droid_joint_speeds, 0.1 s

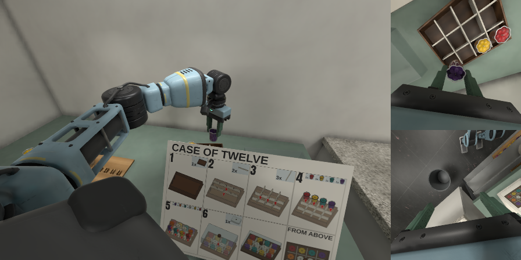R joints 119 74 -83 137 102 -98 64, 330 -303 189, 0 1 -100, 0 100 1, 110. L joints 112 42 -87 63 89 -92 16, 618 369 136, 0 0 -100, 8 100 0, 40. Torso joints 445. Base. Head 42 35. Camera 158 58 525, 61 55 -57, 67 -74 0

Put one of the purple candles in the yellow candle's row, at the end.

[0.00, 0.01, 0.00, -0.01, 0.00, 0.00, -0.01, 0.00, -0.06, -0.15, 0.00, -0.20, -0.03, 0.06, -0.05, 0.71, 0.000, 0.000, 0.000, 0.00, 0.00, 0.00]
